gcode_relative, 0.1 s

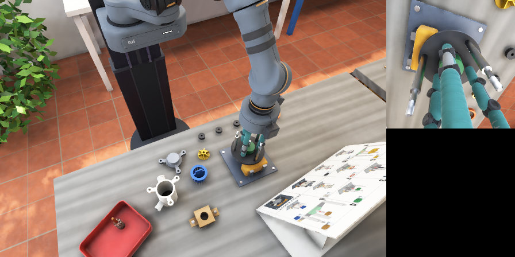R 590 212 919, 0 -1 -100, -50 -87 1, 50. Base. Camera 894 -88 1581, -55 20 -81, 39 92 -4

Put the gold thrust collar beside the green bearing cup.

G91 G1 X0.2 Y0.1 Z18.4
